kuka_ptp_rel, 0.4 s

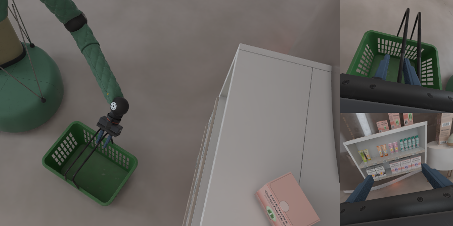R joints 47 67 -38 138 41 -35 -137, 674 -202 1097, 78 62 -11, 62 -78 1, 110. L joints 0 19 -4 90 -115 66 -70, 682 253 405, 35 -68 -65, -89 -46 0, 31. Torso joints 551. Camera 1340 109 2193, -32 26 -91, 51 86 6

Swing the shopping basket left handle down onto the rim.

L: PTP_REL {A1 -0.12, A2 -0.06, A3 0.11, A4 -0.01, A5 0.33, A6 -0.15, A7 -0.34}
L: GRIP(6.9)
